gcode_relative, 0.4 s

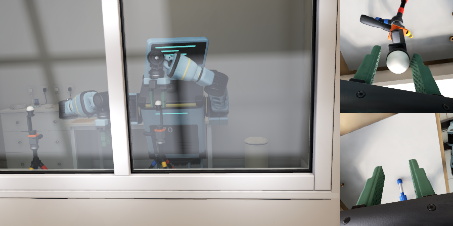R 433 -288 218, 0 -1 -100, -99 10 0, 38. L 475 -23 399, 0 0 -100, 36 93 0, 46. Base. Camera 2051 221 643, -98 -12 -17, -11 99 -4

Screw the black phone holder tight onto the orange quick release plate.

T2 G91 G1 X-0.2 Y-0.2 Z0.2 A0.1 B0.0 C-18.6 S46.0
